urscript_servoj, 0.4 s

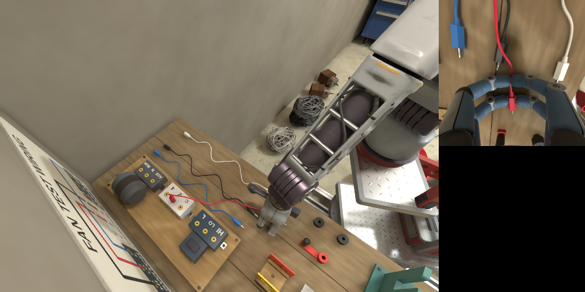R joints -43 32 120 -4 27 155, 640 322 -2, 3 -1 -100, -31 -95 0, 0, tips 19 -8 130, 18 5 130, -18 12 129, -18 -13 129. Torso joints 395. Base. Camera 711 554 655, 18 -57 -80, -97 -24 -5
servoj([-0.7574, 0.5622, 2.0872, -0.0736, 0.4773, 2.7059])
rq_move(255)
set_thumb([0.019, -0.008, 0.130])
set_index([0.018, 0.005, 0.130])
set_middle([-0.018, 0.012, 0.129])
set_ring([-0.018, -0.013, 0.129])
set_torso([0.395])
set_base([0.000, 0.000, 0.0000])

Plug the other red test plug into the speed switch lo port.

servoj([-0.7586, 0.5240, 2.0840, -0.0729, 0.5172, 2.7027])
set_thumb([0.019, -0.001, 0.126])
set_index([0.018, -0.005, 0.123])
set_middle([-0.018, 0.003, 0.125])
set_ring([-0.018, -0.004, 0.125])
set_base([0.000, 0.000, 0.0003])
